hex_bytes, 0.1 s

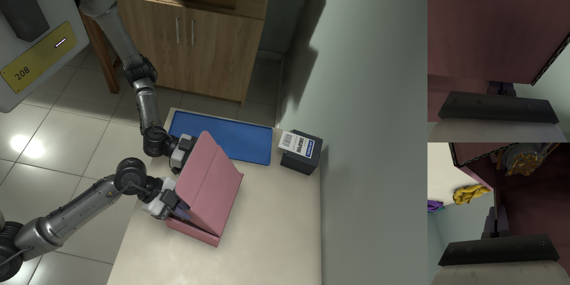R -26 703 216, 74 58 -33, 44 -5 90, 2. L 34 727 389, 95 5 -30, 30 5 95, 2. Base. Camera 856, 6 85 53, 100 -7 0

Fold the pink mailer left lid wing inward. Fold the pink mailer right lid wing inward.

7FC7F68058078147F88CF800800800800800800FF8800800800
